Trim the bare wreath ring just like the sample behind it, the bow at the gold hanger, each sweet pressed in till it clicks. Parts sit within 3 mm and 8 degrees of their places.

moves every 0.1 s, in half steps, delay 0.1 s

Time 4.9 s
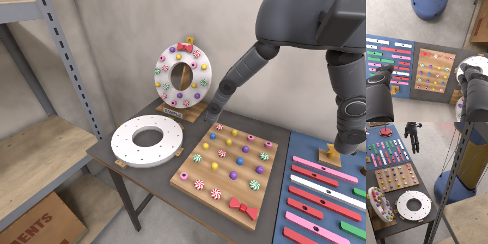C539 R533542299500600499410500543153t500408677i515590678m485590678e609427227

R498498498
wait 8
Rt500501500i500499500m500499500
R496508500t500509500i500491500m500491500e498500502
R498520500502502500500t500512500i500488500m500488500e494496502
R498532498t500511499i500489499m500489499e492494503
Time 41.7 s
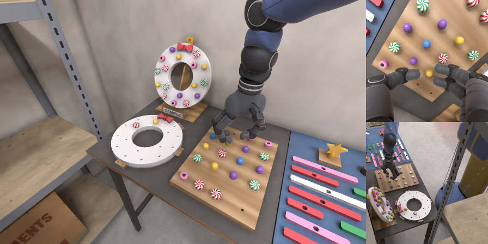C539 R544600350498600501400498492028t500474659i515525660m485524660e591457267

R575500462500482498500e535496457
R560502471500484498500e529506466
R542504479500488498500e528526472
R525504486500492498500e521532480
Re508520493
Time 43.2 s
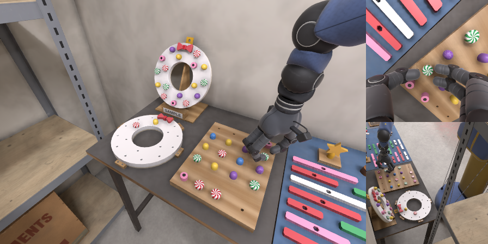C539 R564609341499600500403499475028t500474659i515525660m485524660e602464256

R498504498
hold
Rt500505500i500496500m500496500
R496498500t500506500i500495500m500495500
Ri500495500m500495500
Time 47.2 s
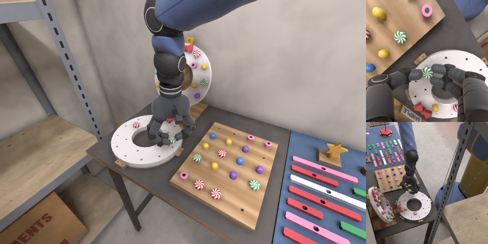C539 R490604352497600499403497475016t500480659i515518660m485518661e565468290

R498524498
R498514498
hold
hold
R498506500
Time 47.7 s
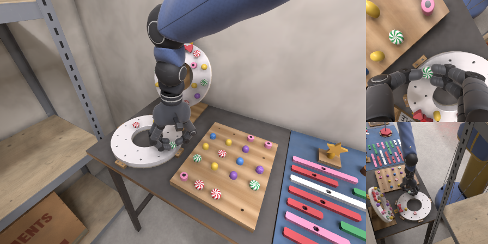C539 R490609352497600500403497475016t500480659i515518660m485518661e565471291

R498514500
R498522500
R498526500
R500526500t500511495i500490496m500489495
Rt500514494i500488495m500487494
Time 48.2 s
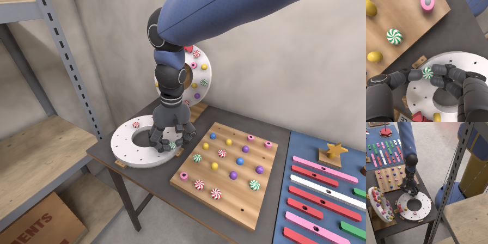C539 R490611352497600500403498475016t500480657i515518659m485518660e565473291

Rt500515493i500486494m500485493
Rt500516493i500485493
R498520498t500512495i500488495m500488495
R498512498t500504499i500496499m500496499
R498504498t500499500i500501500m500501500
R498502498t500498500i500502500m500502500
R498500498t500496500i500504500m500504500
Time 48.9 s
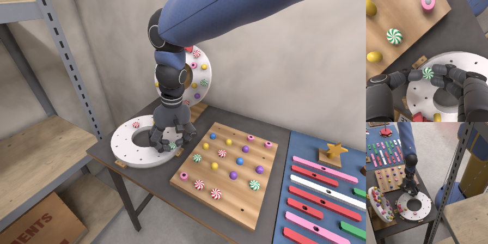C539 R490611352497600500403497475017t500480656i515519659m485519660e565473291

R498496498t500496501
R498488498
R498480498t500499501i500502500m500503500
R498474498t500499501m500502500
R498468498t500499501
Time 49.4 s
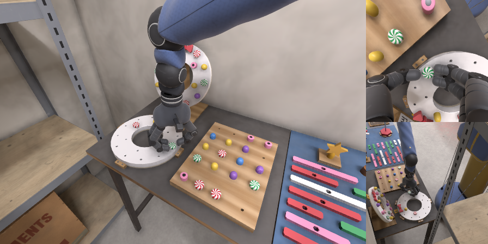C539 R490610352497600500403497475025t500476657i515523659m485523660e565472291

R498464498t500500502
R509468489t500502500i500499500m500498499
R526474480500500498500t500502501i500498501m500498500
R549480466t500502500i500499500m500498500e538478471
R565484455t500504499i500496499m500496499
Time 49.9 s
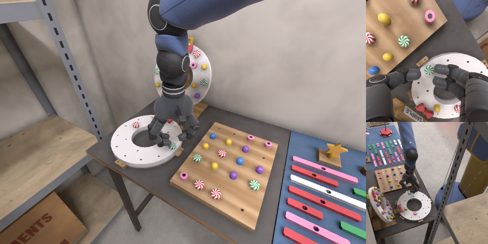C539 R493602350498600500403498475025t500476658i515523660m485523660e569467288

R580490446t500500499i500499500m500499500
R586496443500500498500t500499501
R582500445t500498501m500501501e560494445
R570502452e548494452
R549504466
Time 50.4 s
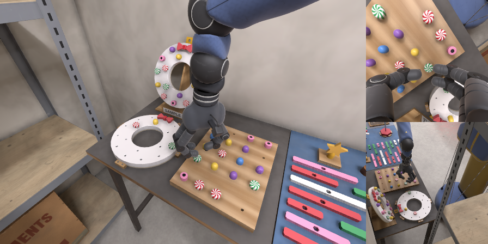C539 R514600336499600501403499475022t500477658i515522660m485521660e587463273

R534508475
R517506487500500498500
hold
hold
hold
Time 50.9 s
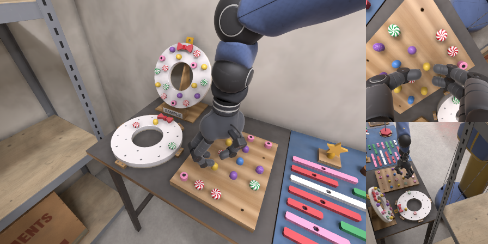C539 R523602331499600501403500474023t500477658i515522660m485522660e593463267

hold
hold
hold
R496498500
hold
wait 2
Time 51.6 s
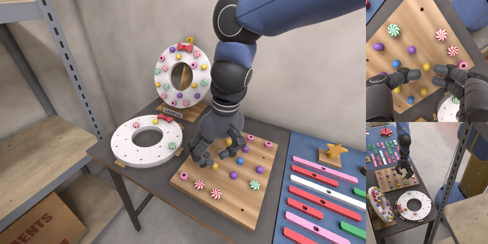C539 R522602331500600501403500475023t500477658i515522660m485522660e593463267

R500514500
R502530500
R502536500
R500530500
R498522498
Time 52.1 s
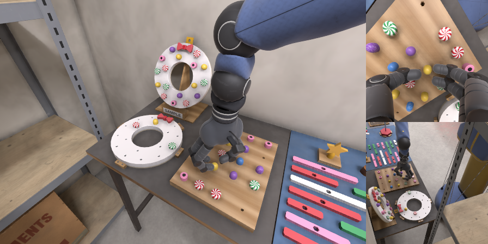C539 R523608331500600500403500475023t500477658i515522660m485522660e593467268

R496514498
hold
R498500500
Rt500504500i500496500m500496500
Rt500505500i500495500m500495500
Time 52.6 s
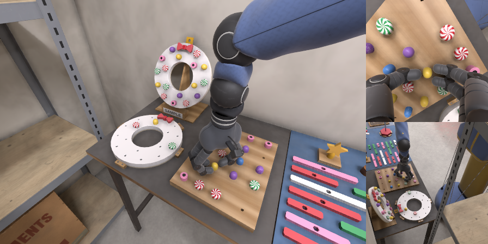C539 R523611331500600500403500475022t500477658i515522660m485522660e592470268

Rt500505500i500495500m500495500
Rt500503500i500495500m500495500
Rt500503500
Rt500501499i500498499m500498499
Rt500505496i500495497m500496497
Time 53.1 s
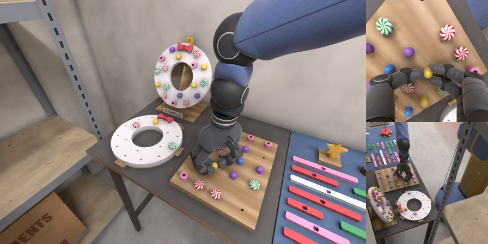C539 R523611331500600501403500475011t500482659i515516660m485515660e592470268

Rt500506495i500494496m500495496
R498496498t500504497i500495497m500496498
R498488498t500506498i500494497m500495498
R498480498
R498470500
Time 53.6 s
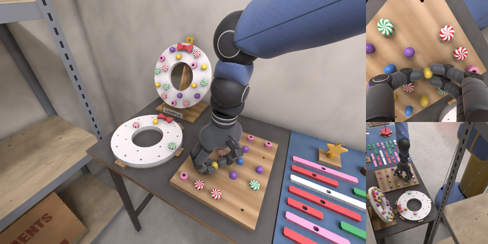C539 R523610331500600501403500474009t500483658i515515660m485514659e593469268

R494462500t500505498
R482458505498494500500t500504498m500496498
R465460513498486500500
R444468527498480500500i500495498m500497499e462478533
R427476536498476502500e447484546
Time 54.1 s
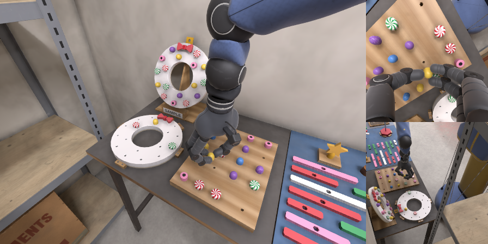C539 R518601333499600500405499468009t500483658i515516660m485514660e591464269

R409484541498472502500t500503499e436498557
R401488546500472502500e429502562
R397498546500474502500e419506565
R401498546500474500500e419506561
R409498541500474502500i500496498m500498499e420508554
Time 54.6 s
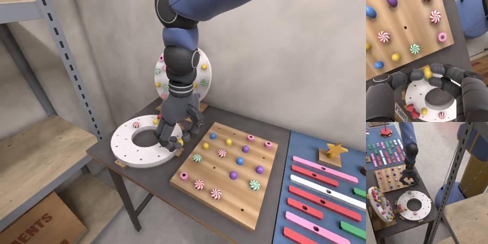C539 R494598345497600498416497446009t500483658i515515660m485514660e573461284

R421502536500474502500
R440506527500478502500
R459506517500482502500t500502499
R481502508
hold
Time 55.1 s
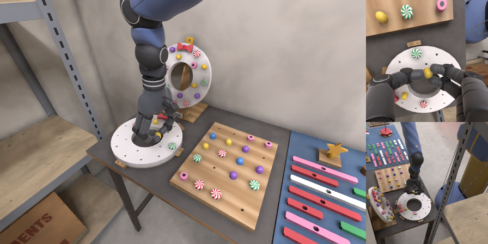C539 R478600353497600497429495430009t500483658i515515660m485514660e556463295

R498498498
hold
R498500498
R502512498
R506526498
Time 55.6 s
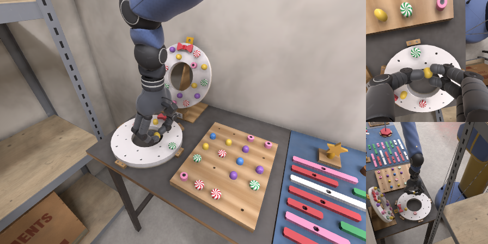C539 R477600353496600497429495430009t500483658i515515660m485514660e556463295

R504530500
R502526500
R500524498
R498524498
R496514498
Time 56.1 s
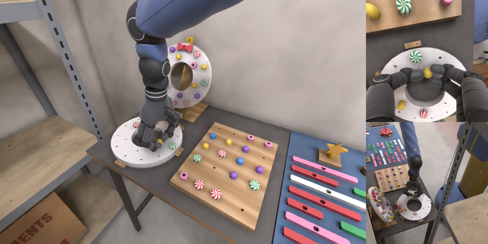C539 R479608353496600497429495430009t500483658i515515660m485514660e556468296

hold
hold
hold
R498506500t500503499i500495497
R498514500t500507496i500492495m500494497
R498522500t500511494i500489493m500491495
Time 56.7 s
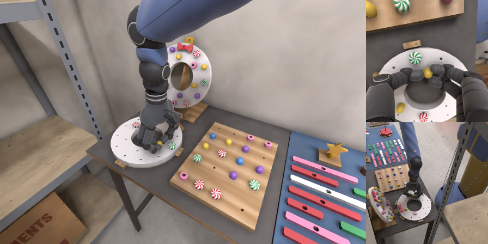C539 R479610353496600497429495430009t500483658i515515660m485514660e556470296

R498526500t500512494i500488494
R498526498t500514493m500489495
Rt500516492i500486494m500487494
Rt500516491i500485494
hold
R498522498t500512494i500489496m500490496
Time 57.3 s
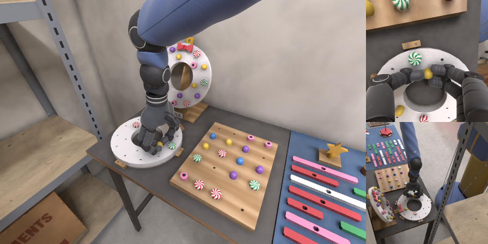C539 R479612353496600497429495430010t500483657i515516658m485514658e556472296

R498512498t500504498i500496499m500496499
R498502498t500499500i500501500m500501500
R498500498t500498500i500502500m500502500
R498498498t500496500i500504500m500504500
R498494498t500496500i500504500m500504500
R498488498
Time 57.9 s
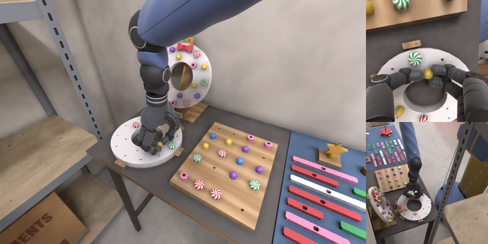C539 R479612353496600497429495430014t500481657i515517658m485516658e556472296

R498482498t500498501i500502501m500504501
R498474498
R498468500i500502501m500503501
R500466498t500497501i500504501m500504501
R517468489500504498500
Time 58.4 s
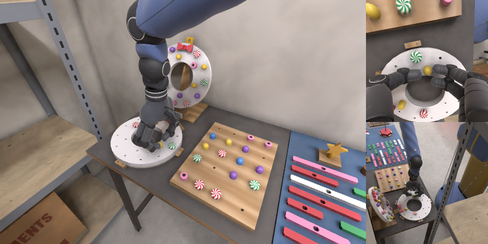C539 R479607353496600497429495430021t500477658i515521659m485521659e557469295

R538472479500510498500
R568478469502516498500e557484463
R589486459502520498500m500501500e574484450
R599492454502522498500e578490444
R593500455500522498500
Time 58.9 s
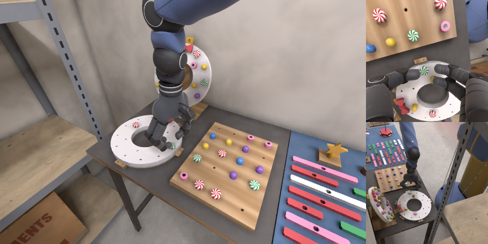C539 R493600347498600499421498438027t500474658i515524660m485524660e569463287

R572504466500518496500
R546506476500514496500
R521504488
hold
hold
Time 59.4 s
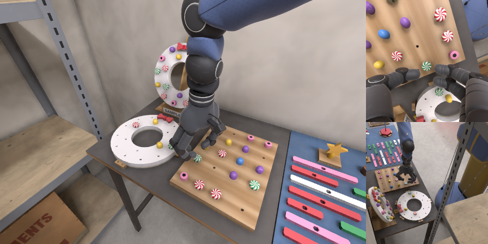C539 R510602339499600500413500450028t500474658i515524660m485524660e582463277

hold
R498514500
R498530502
R498536502
R498532500
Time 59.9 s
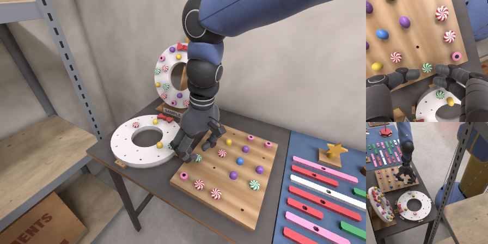C539 R510605339500600500413500450028t500474658i515524660m485524660e582466278

R498524498
R498516498
hold
hold
Rt500504500i500496500m500496500
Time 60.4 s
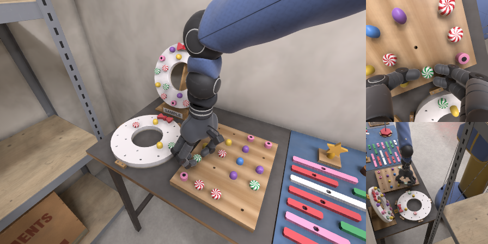C539 R510611339500600500413500450028t500474658i515524660m485524660e581470279

R498498498t500505500i500495500m500495500
Rm500495500
Rt500503500i500495500m500495500
Rt500498500i500495500m500495500
Rt500499500i500499500m500499500
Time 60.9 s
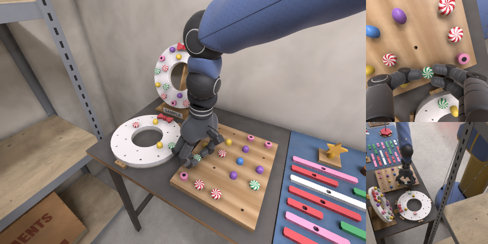C539 R510611339500600500413500450018t500479659i515519660m485519660e582470278

R498496500t500502499i500499499m500499499
R498490500t500506498i500498499m500498499
R498480498i500497499m500497499
R498468498t500505498i500496498m500496498
R496462500t500505498i500494498m500495498
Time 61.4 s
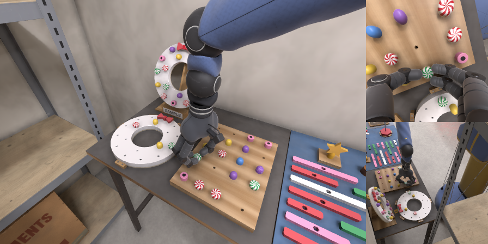C539 R510609339500600500413500450016t500480658i515518660m485517660e582469278

R482460503i500494497m500494497
R467460511t500506498i500493497
R445466518500500500500t500507497m500494497
R428476524e451494536
R412486529i500492496m500493497e434498547
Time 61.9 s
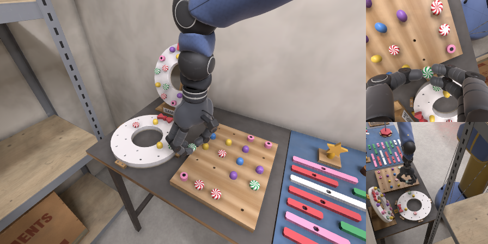C539 R504600342500600500413500450016t500480658i515518661m485517660e579464280

R404492534t500508496m500492496e432510550
R403494536500500502500e428512550
R402500532t500507497e426514548
R400498534e421512546
R400498534
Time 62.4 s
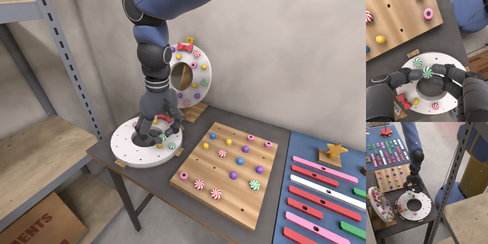C539 R480598351499600499413499450016t500480658i515518661m485517660e559465293

R400498534500500500500m500493497
R404498534
R410498531
R422502526e434514525
R443506519500500502500e449512518
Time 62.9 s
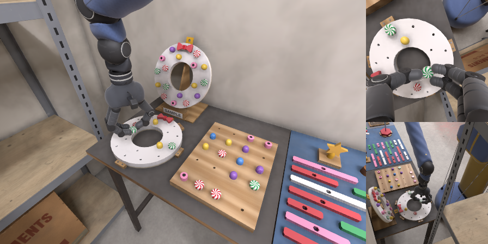C539 R454598360499600499413498450015t500480658i515518661m485517661e537469304

R463506511
R480502506
Rt500506497
hold
hold
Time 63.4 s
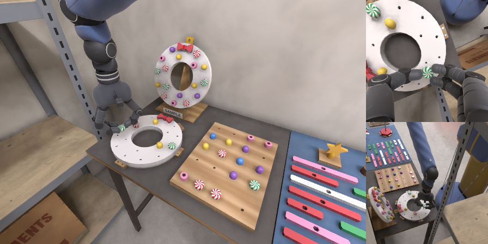C539 R445600363498600498413498450015t500480658i515518661m485517661e529470307

Ri500493496
R498500498
R502514496
R506526494
R506530494
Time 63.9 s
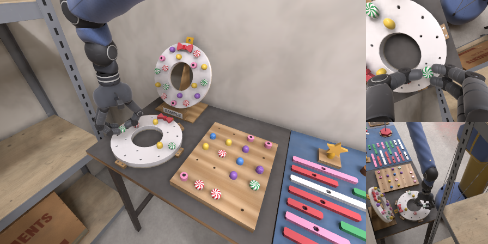C539 R446602363498600499413498450016t500480658i515518661m485517661e529471307

R502526496
R500526498
R498524498
R498514498
hold
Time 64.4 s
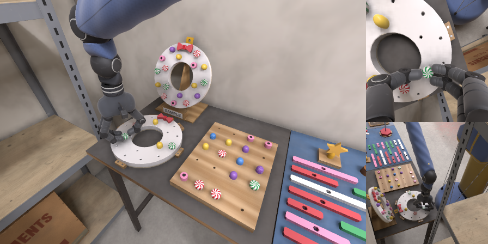C539 R447609362498600499413497450016t500480658i515518661m485517661e529476307

hold
R498506498
R498514498
R498522498
R500526498t500507498i500492496m500493497
R500526498t500511495i500491496m500492496
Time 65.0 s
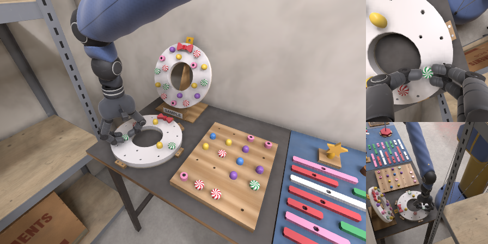C539 R447611362498600499413497450016t500479658i515518660m485517660e529478307

Rt500514494i500488495m500489495
R498522498t500516493i500486494m500487494
Rt500517493i500485494m500486494
R498520498t500513495i500488496m500489496
R498512498t500504499i500496499m500496499
R498504498t500499500i500501500m500501500
R498502498t500498500i500502500m500502500
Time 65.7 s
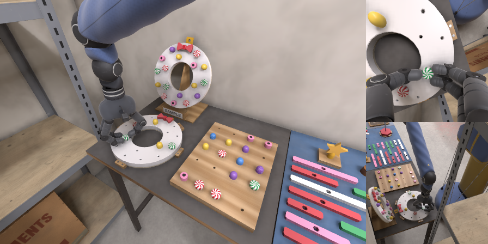C539 R447611362498600499413497450016t500479657i515518659m485517659e529479307

R498500498t500496500i500504500m500504500
R498494498m500504500
R498488498t500497500
R498480498t500499501i500502500m500504500e498486500
R498474498t500499502i500502501m500503501
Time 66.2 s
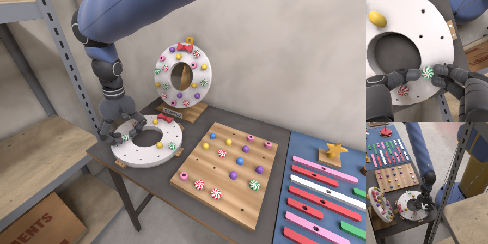C539 R447611363498600499413497450024t500475656i515522659m485521659e529478307

R498468498
R502466498
R516468495i500501500
R531472491m500501500
R555480486
